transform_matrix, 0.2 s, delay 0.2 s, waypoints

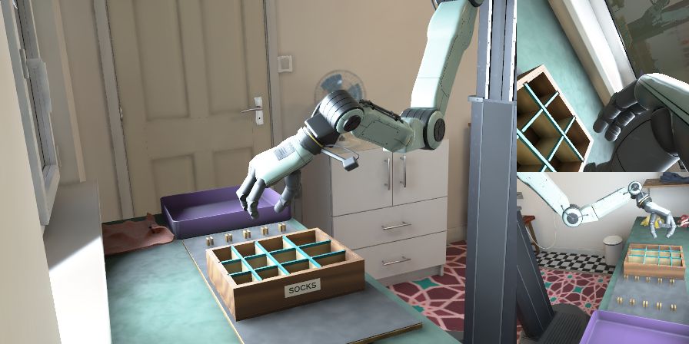R 710 162 199, 10 -47 -88, 99 7 7, 40, tips 19 27 149, 31 86 150, 8 86 150, -13 48 79. Base. Camera 1030 1131 525, -29 -93 -23, -95 32 -7
matrix: -0.030 0.995 0.099 0.710 0.881 0.074 -0.467 0.162 -0.471 0.073 -0.879 0.199; gripper: 0.040; thumb: 0.019 0.027 0.149; index: 0.031 0.086 0.150; middle: 0.008 0.086 0.150; ring: -0.013 0.048 0.079
base: 0.000 0.000 0.000

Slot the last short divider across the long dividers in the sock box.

matrix: -0.030 0.996 0.088 0.680 0.878 0.068 -0.473 0.156 -0.477 0.063 -0.876 0.218; thumb: 0.019 0.026 0.149; ring: -0.013 0.049 0.079
